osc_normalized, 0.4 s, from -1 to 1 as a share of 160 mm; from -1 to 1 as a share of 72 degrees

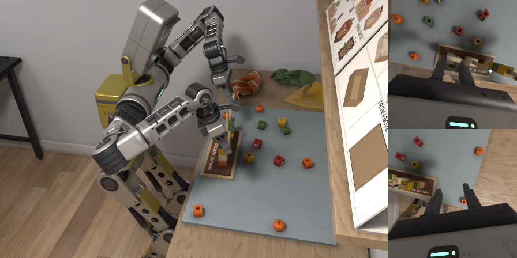R 409 -276 276, 34 16 -93, 42 -91 0, 47. L 374 85 230, 34 0 -94, 0 -100 0, 29. Base. Camera 549 -1208 1027, -20 78 -59, 97 22 -4

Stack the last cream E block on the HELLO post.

[0.000, 0.000, 0.000, 0.000, 0.000, 0.000, 0.15, -0.009, -0.007, -0.165, 0.000, 0.000, 0.000, 1.00, 0.000, 0.000, 0.000]
